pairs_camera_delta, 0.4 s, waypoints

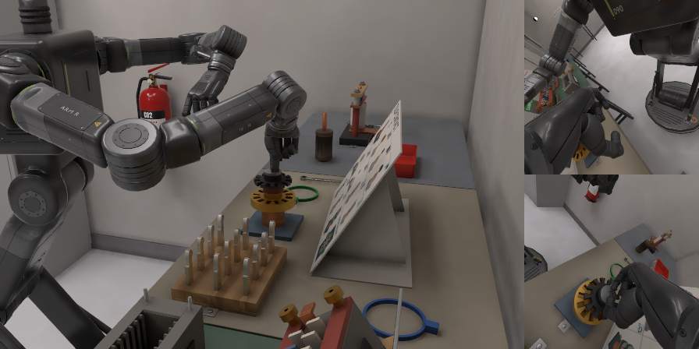R 28 -8 1116, 1 93 36, 0 -36 93, 2, tips 18 34 107, 18 60 108, 6 44 73, -10 40 66, -21 39 59. L -151 -126 1261, 2 93 36, 55 -31 78, 29, tips 16 -16 107, 16 -78 108, 6 -43 74, -10 -40 66, -21 -39 59. Base. Camera 1430, -1 -93 -36

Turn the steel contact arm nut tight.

R: position x=+0 y=+0 z=+0 rotation rx=+0.0 ry=+19.5 rz=+7.1 grip=-2 thumb thumb_x=+1 thumb_y=+6 thumb_z=-4 index index_x=+1 index_y=-6 index_z=-3 middle middle_x=+0 middle_y=+0 middle_z=-3 ring ring_x=+0 ring_y=+0 ring_z=-3 little little_x=+0 little_y=+1 little_z=-2 | L: position x=+0 y=+0 z=+0 rotation rx=+0.0 ry=+0.0 rz=+0.1 grip=+1 thumb thumb_x=+0 thumb_y=+0 thumb_z=+0 index index_x=+0 index_y=+0 index_z=+0 middle middle_x=+0 middle_y=+0 middle_z=-1 ring ring_x=+0 ring_y=+0 ring_z=+0 little little_x=+0 little_y=+0 little_z=+0 | base forward=+0 left=+0 turn_left=+0.0
